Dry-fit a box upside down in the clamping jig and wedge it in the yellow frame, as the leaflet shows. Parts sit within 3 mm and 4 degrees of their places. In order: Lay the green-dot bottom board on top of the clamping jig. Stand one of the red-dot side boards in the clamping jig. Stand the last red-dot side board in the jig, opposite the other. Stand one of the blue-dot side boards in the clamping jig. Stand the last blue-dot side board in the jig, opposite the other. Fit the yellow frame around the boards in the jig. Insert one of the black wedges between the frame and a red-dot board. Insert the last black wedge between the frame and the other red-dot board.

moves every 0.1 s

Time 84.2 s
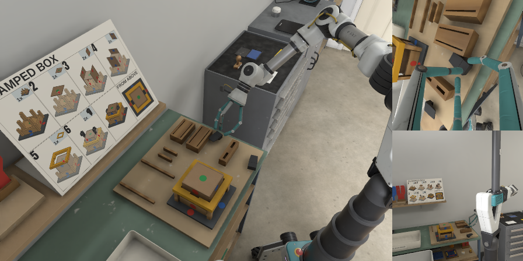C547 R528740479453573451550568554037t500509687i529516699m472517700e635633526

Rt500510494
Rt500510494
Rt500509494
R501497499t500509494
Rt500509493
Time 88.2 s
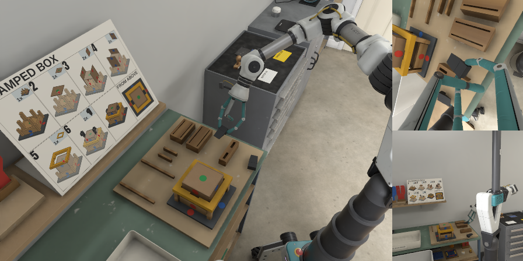C547 R531725467465585461554552566056t500553654i522513700m478513700e635631526

R490473440518495486500
R484478435517495487500
R482480432516495487500e419490468
R483480431516495487500e417494458
R485480431516494487500
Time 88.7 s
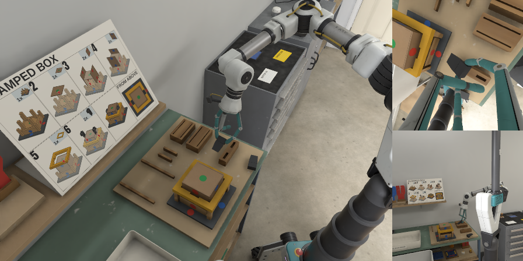C547 R526718443485597481556525579056t500553654i522513700m478513700e605623515

R485481433516494488500
R486483437515495489500
R488488446513496491500
R491491459510497493500
R495495476
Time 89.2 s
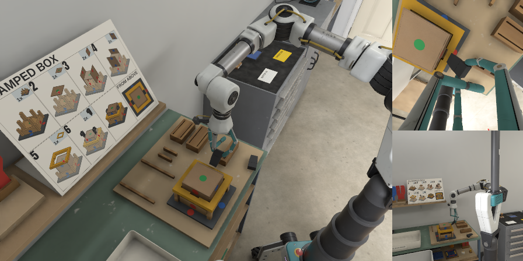C547 R521713422499600499553502585056t500553654i522513700m478513700e577617492

R499497489
hold
hold
R501499499
hold
hold
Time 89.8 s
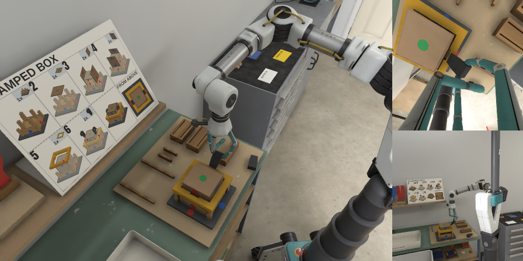C547 R521713421500600500552500585056t500553654i522513700m478513700e574617489

hold
R500500499
hold
hold
hold
R499497493
